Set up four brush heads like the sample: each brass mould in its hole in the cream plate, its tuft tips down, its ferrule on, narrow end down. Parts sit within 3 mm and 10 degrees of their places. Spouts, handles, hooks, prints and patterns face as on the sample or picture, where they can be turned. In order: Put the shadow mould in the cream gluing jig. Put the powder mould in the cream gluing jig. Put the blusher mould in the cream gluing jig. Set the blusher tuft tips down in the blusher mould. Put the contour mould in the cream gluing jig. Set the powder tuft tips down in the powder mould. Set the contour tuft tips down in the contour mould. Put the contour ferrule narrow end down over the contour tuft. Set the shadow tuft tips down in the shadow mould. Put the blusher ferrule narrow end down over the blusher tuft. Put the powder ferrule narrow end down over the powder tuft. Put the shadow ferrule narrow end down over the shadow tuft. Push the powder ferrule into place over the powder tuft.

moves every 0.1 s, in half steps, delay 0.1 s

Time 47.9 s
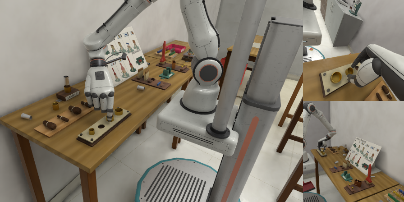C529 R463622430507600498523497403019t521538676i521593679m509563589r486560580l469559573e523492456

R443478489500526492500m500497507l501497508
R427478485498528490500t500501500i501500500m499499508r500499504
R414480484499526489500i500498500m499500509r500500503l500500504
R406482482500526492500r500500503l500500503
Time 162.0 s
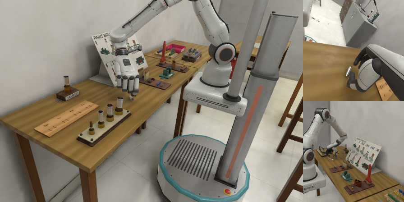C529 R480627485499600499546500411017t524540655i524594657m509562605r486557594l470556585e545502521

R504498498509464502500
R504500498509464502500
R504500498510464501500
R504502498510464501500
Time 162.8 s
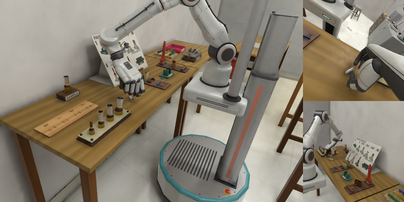C529 R480627485494599511586511449017t524540655i524594657m509562605r486557594l470556585e540507512

R503502500513466498500
R503502497514466496500
R503502497514466496500
R503504497514466496500
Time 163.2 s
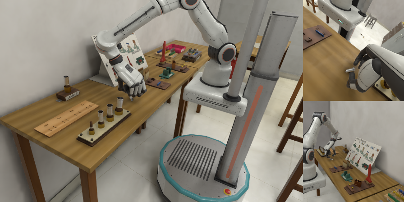C529 R481628485492598518596513475017t524540655i524594657m509562605r486557594l470556585e538511506

R503504500513466495500
R503504500513466495500
R504502498515466495500
R503502497515468495500
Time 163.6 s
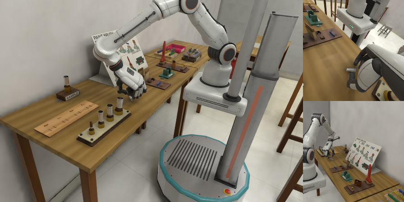C529 R481629485490596525599510503017t524540655i524594657m509562605r486557594l470556585e537514500

R503502497517468494500
R503504497515468492500
R503506497514472494500
R503508500511482497500
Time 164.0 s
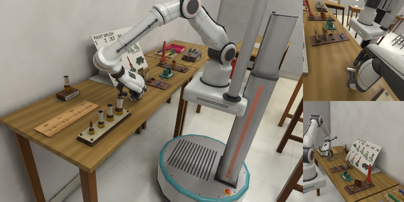C529 R481630485488594533596503528017t524540655i524594657m509562605r486557594l470556585e536518493

R503510500508490497500
R501504501504494498500
hold
R501498501
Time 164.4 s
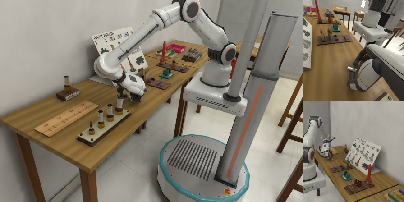C529 R481632485487592537594499535017t524540655i524594657m509562605r486557594l470556585e536521489

hold
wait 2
R509508502497498500500
R513518504497496500500t500503500i500497500
R510520504t500505500i501495500
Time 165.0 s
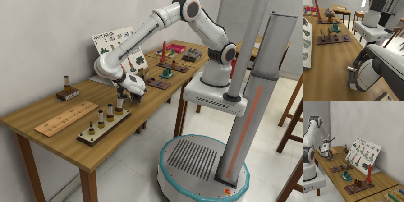C529 R481632485487592536593500536017t524540655i524594657m509562605r486557594l470556585e536521489

R504514501i501495500
R504508501i501494500
Rt500501500i500495500
Rt500501500i500495500
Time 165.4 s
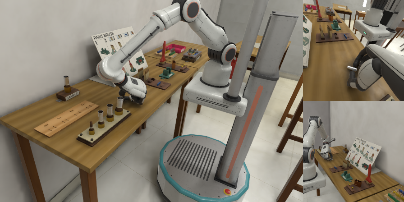C529 R482636485486592535593500537009t525545655i525589657m509562605r486557594l470556585e536521489

Rt500502500
Rt499503500i500495500
R501500501t499504500i500495500
Rt499504500i500495500
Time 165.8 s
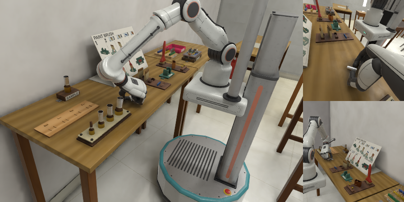C529 R482636485486593535593500537005t525547654i525584656m509562605r486557594l470556585e536521489

Rt500499500i500498500
Rt500501499i500497498m500500499r500500499l500500499
Rt501505498i501494497m500500495r500500496l501500496
Rt501508497i502492496
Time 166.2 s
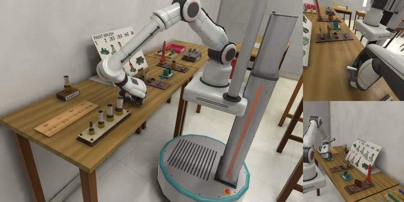C529 R482636485486593535593500537002t524548654i526581657m509562605r486557594l470556585e536521489

Rm500500495r500500496l501501496
R501494501t501506498i501495498m500500496r500500496l501501496
R501482501497500500500t500503499i500497499m500500496r500500496
R499466499490504502500m500500496r499501496l500501497
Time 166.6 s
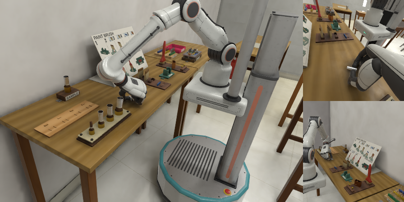C529 R482636485486593535593500537000t525549654i527580656m509562599r486557588l470557580e536521489

R497454494480508501500m500500496r499501496l500501497
R492446482472512501500t501505498m500500496r500501496l500501497
R486442468467514500500t501504499m500500496r500501497l500501497
R479444457466516502500m500501497r500502497
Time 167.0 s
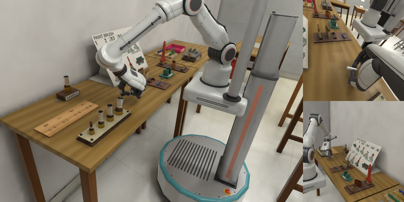C529 R481627482487596523595505531001t524549654i526580656m509562593r486558583l470558575e539514494

R476452449466516502500t501505498i501496498m500501497l500501498
R476460443466514502500t501506498i501495498m500502498r499502498
R476464440465514500500t501507497i501494497
R476466440463514502500t501508497i501493496r499502499
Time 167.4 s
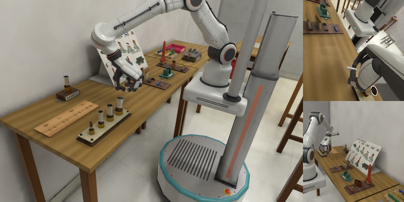C529 R476617470487599500598513518001t525549654i526580656m509563590r486559580l469559573e540511499

R474468442465514503500i501492496
R474468439465516503500
R476472437463516502500t501509497i502491496
R476474437463514502500
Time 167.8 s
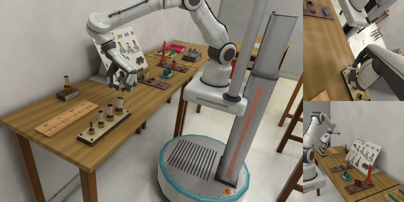C529 R470609455484596476599517503001t525550654i526580656m509564589r485561580l469559573e539511501

R476476437465514503500
R476480437465514503500
R476482435463514502500
R475486432463514502500
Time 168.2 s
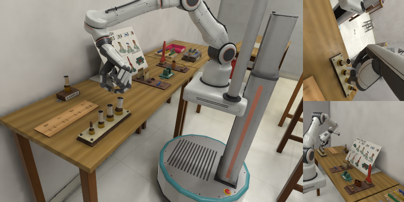C529 R464604440480587455598517487001t525550654i527580656m509564589r485561580l469559573e538512503

R475492432465516503500
R475496432465516503500
R475500432463514502500
R477508430463514502500
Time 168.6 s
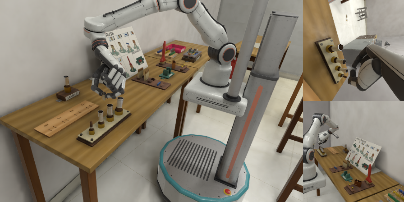C529 R458601424472573437595512472001t525550654i527580656m509564589r485561580l469559573e535514503

R477516430463516505500
R481524440465514503500
R486532453468514503500
R493534469476510503500
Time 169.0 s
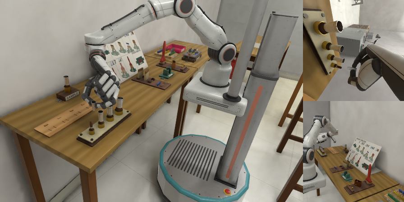C529 R452603408464554424592504460001t525550654i527580656m509564589r485561580l469559573e532520500

R498532485485506502500
R500522494
R503510500497502500500t501506498i500494498
Rt501503499i500497499
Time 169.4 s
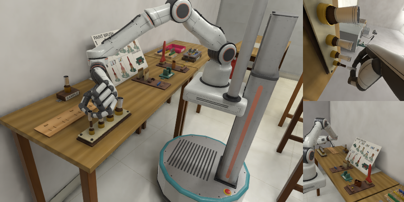C529 R450609404460544420589500455001t525550654i527580656m509564589r485561580l469559573e529524499

Ri500496498
Rm500499501
Rt501504498
hold
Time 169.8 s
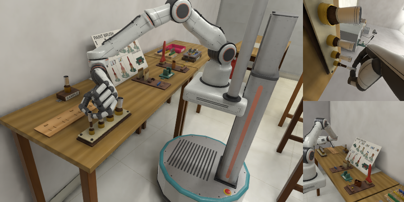C529 R450609404459544420589500454002t525549655i526580657m509564589r485561580l469559573e529524499

R504498498
hold
hold
R503496503
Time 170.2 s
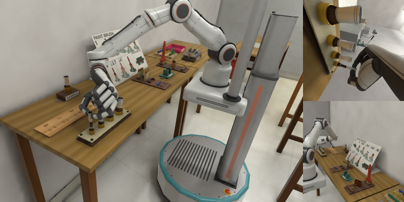C529 R450609403459544420589500454001t525549654i526580657m509563590r485561580l469559573e529524499

hold
hold
R501498501496500499500
R502500504494500497500
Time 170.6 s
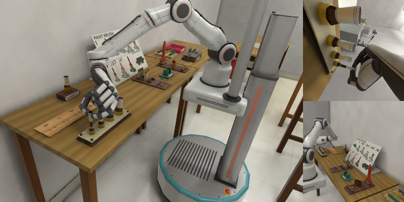C529 R450609403459544420589500454001t525549654i526580657m509563590r485561580l469559573e529524499

R502504504
R501506501
R503506500
R503506500t500503499i500497499r500500501
